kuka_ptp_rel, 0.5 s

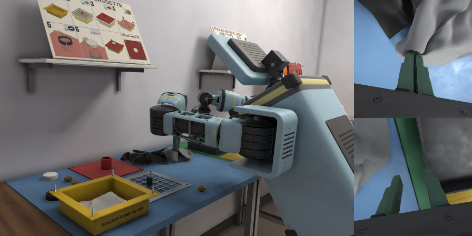R joints 129 34 -89 82 -87 95 -132, 598 -203 84, 0 -1 -100, 0 -100 1, 34. L joints 125 10 -83 73 89 -96 64, 580 21 78, 1 -1 -100, 1 -100 1, 2. Torso joints 306. Base. Camera -293 997 410, 66 -74 -15, -74 -67 4

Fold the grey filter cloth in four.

L: PTP_REL {A1 -0.06, A2 2.29, A3 0.62, A4 3.76, A5 0.65, A6 -0.77, A7 1.53}
L: GRIP(0.0)
